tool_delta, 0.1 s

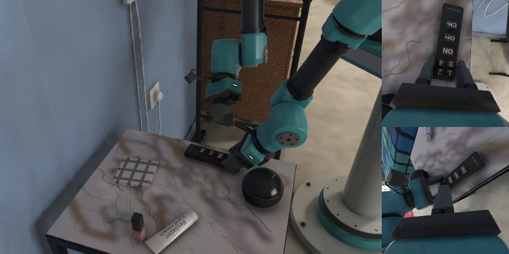R 81 569 796, -11 64 -76, -57 58 58, 0. L 114 646 724, -59 76 26, 41 1 91, 46. Camera 669, 0 60 80, 100 0 0

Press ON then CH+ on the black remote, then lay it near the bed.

R502495523500500500501 L500500500500500500490
